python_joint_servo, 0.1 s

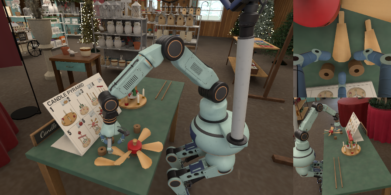R joints -27 34 87 -7 48 -5, 480 249 33, 0 0 -100, 81 58 0, 54, tips 0 -35 136, 30 17 136, -30 17 136. Torso joints 139. Base. Camera 292 836 624, 4 -88 -47, -100 -6 2
arm.servo_j([-0.465, 0.593, 1.522, -0.123, 0.843, -0.083])
arm.gripper.move(0.054)
arm.move_thumb(0.000, -0.035, 0.136)
arm.move_index(0.030, 0.017, 0.136)
arm.move_middle(-0.030, 0.017, 0.136)
torso.move(0.139)
base.move(0.000, 0.000, 0.000)

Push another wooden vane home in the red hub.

arm.servo_j([-0.464, 0.603, 1.524, -0.124, 0.832, -0.081])
arm.move_thumb(0.000, -0.035, 0.137)
arm.move_index(0.030, 0.018, 0.136)
arm.move_middle(-0.030, 0.018, 0.136)
